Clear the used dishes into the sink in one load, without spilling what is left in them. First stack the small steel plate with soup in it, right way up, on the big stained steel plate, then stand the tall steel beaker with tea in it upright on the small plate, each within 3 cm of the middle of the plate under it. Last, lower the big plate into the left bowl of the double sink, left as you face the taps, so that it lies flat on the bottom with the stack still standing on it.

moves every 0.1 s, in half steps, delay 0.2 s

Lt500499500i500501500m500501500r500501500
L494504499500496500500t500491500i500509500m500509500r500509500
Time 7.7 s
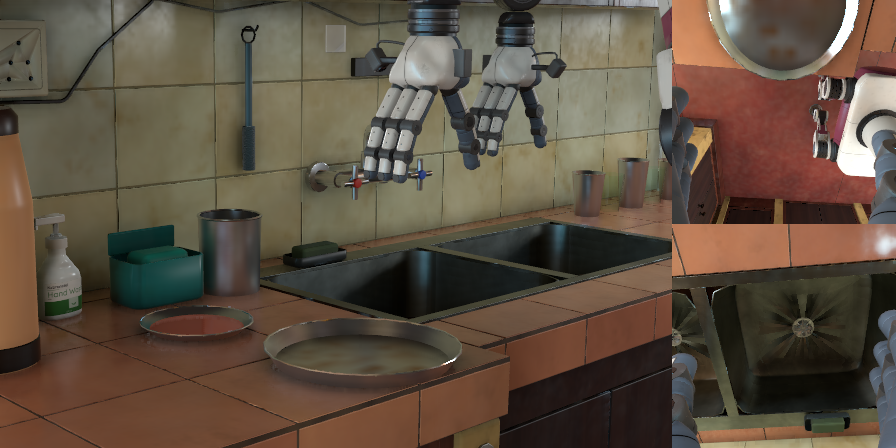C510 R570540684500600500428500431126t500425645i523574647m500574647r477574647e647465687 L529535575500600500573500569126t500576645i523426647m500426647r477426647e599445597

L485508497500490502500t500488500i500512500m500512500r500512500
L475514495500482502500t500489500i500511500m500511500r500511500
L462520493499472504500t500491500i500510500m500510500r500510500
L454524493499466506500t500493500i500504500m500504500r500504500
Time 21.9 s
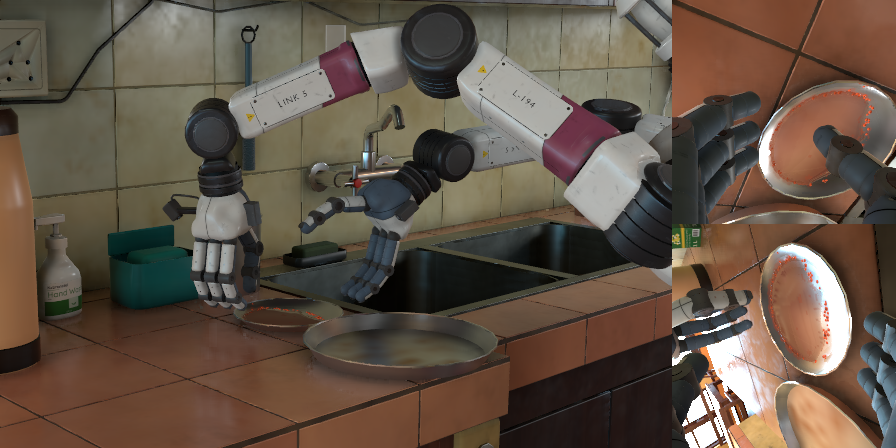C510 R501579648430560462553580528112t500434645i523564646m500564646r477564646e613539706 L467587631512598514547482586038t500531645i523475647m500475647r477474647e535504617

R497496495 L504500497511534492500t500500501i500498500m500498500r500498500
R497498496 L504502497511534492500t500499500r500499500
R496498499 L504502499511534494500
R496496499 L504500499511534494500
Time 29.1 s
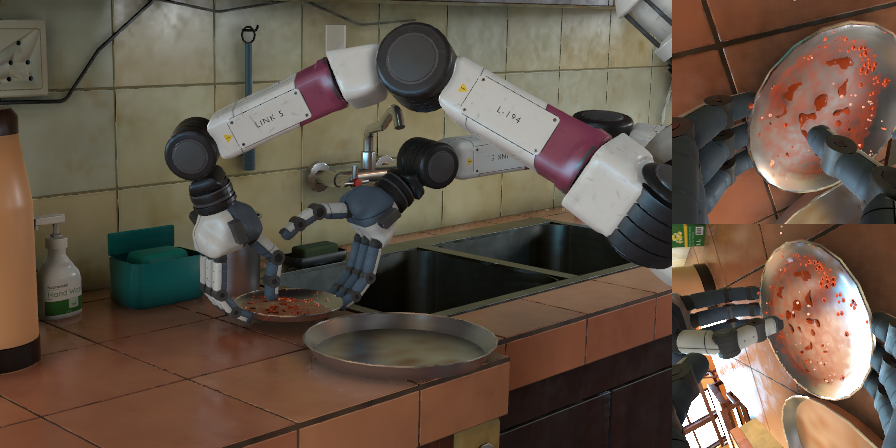C510 R494581644429559462552581528114t500434645i523565646m500566646r477566646e608542700 L473591632532593518582463544034t500526644i523475647m500475647r477475647e528509609

R498482498m500496501 L502484500
R498486498r500495501 L500488500
Ri500497500 L500492502m500504499
R498496498i500497501m500496502 Li500503499r500502500
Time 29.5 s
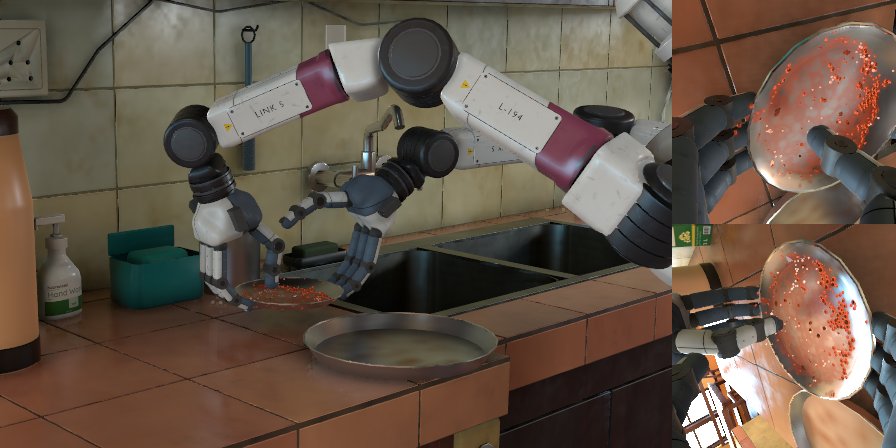C510 R494577644429559462552581528114t500434645i523565646m500565646r477565646e608540699 L473586632533593517581463544034t500526644i523475647m500475647r477475647e528508609

hold
Rm500496502
hold
Rr500496502
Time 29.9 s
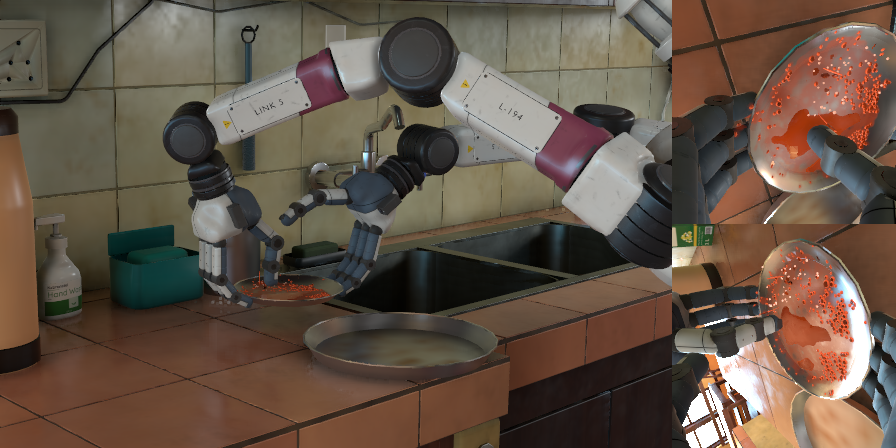C510 R494576644429559462552581528113t500434645i523564647m500565646r477564646e608540699 L473586633533593517582463544033t500526644i523476646m500475647r477475647e528508609

Ri500498500 Lr500501499
hold
R498498498m500495501
Lm500504499
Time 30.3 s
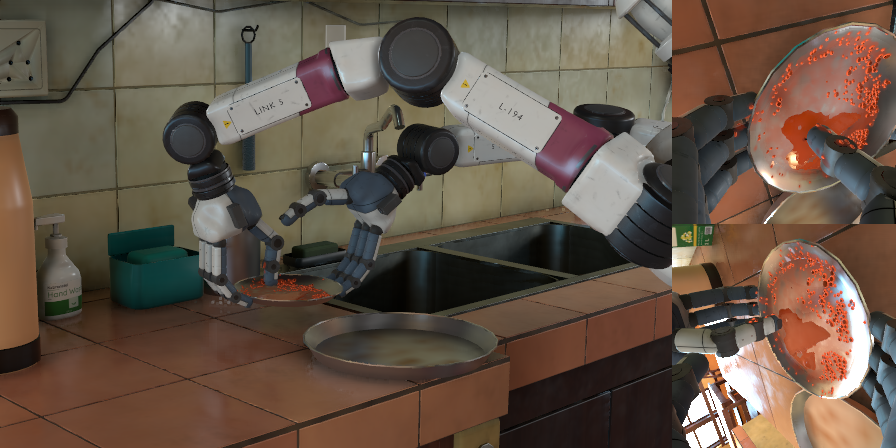C510 R494576644429559462552581528113t500434645i523564647m500565647r477564647e608540699 L473586632533593517582463544034t500526644i523476646m500475647r477475647e528508609

hold
Ri500499500
Rr500496500 Lm500505500
Li500502500
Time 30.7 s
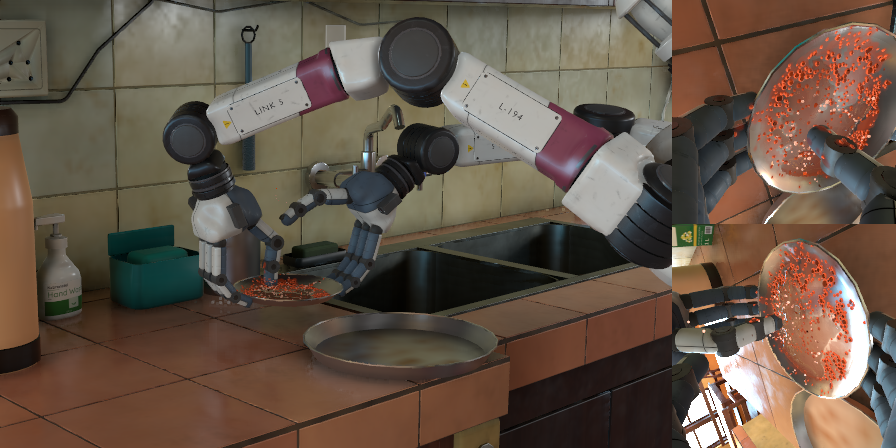C510 R495576644429559462552580528112t500434645i523563647m500564647r477564647e608540699 L473586633533593517582463544034t500526644i523476646m500475646r477475647e528508609

hold
Rr500497500 Lm500505499r500502499
hold
hold
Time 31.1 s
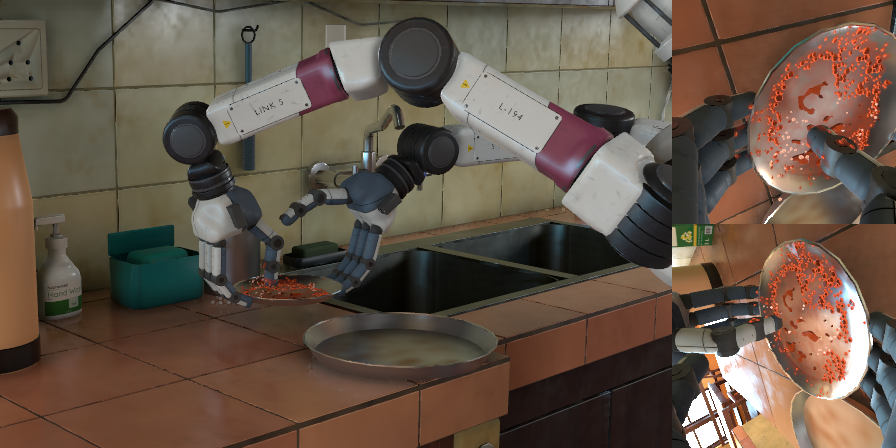C510 R495576644429559462552580528112t500434645i523564646m500564647r477563647e608540699 L473586632533593517582463544034t500526644i523475647m500475647r477475647e528508609

Ri500500501r500498501 Li500503500m500505499
Lr500501500
Rr500498501 Li500503499
Rm500496501 Lm500505499
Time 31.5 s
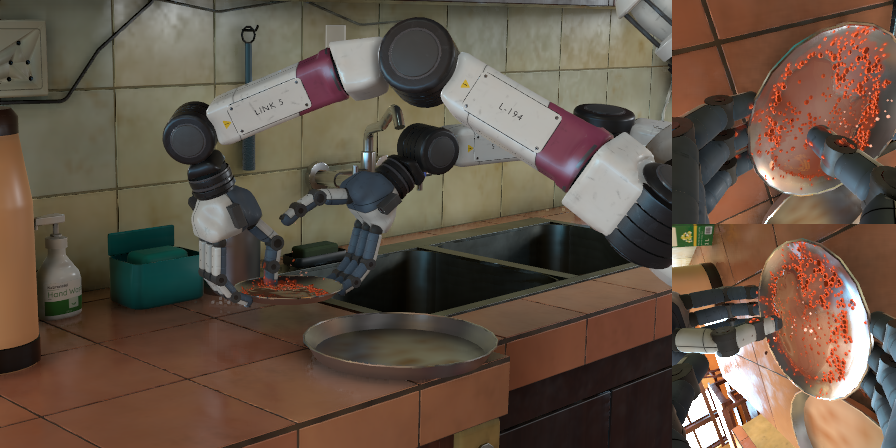C510 R495576644429559462552580528113t500434645i523565647m500564647r477564646e608540699 L473586632533593517582463544033t500526644i523475647m500475647r477476646e528508609

Ri500498500
Lr500501500
hold
hold
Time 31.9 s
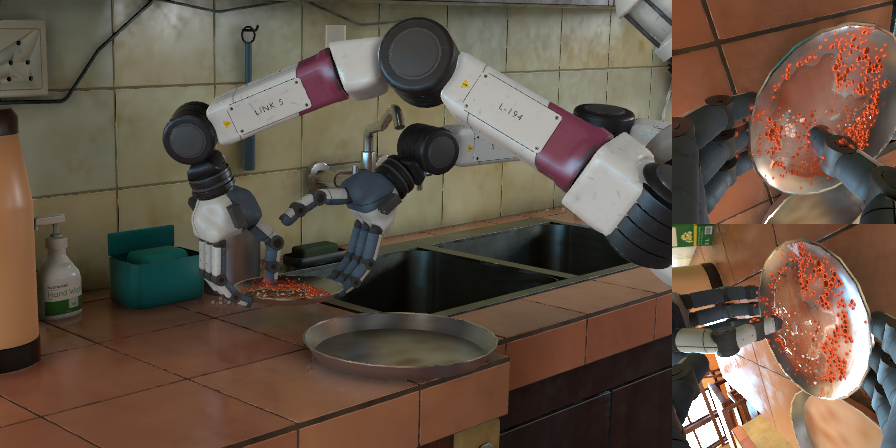C510 R495576644429559462552580528113t500434645i523565647m500564647r477564647e608540699 L473586632533593517582463544033t500526644i523476647m500475647r477476646e528508609

Lr500501500
Rr500498501
hold
Ri500499500 Lr500501500
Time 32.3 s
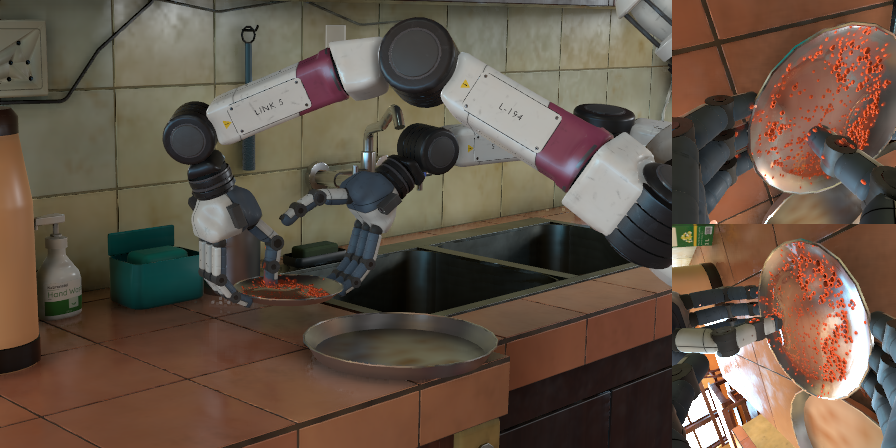C510 R495576644429559462552580528113t500434645i523564647m500564647r477564647e608540699 L473586632533593517582463544033t500526644i523476647m500475647r477476647e528508609

hold
Rr500497500
hold
Rm500495501
